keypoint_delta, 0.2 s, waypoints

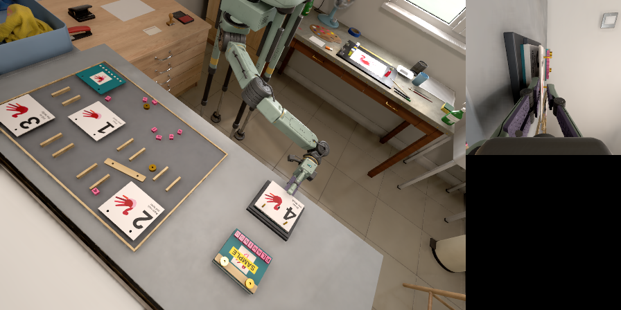R 418 722 369, -59 14 -79, -9 -99 -12, 13. Base. Camera 1554, 21 80 55, 97 -26 0

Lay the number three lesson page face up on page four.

R501500501499500500499500500
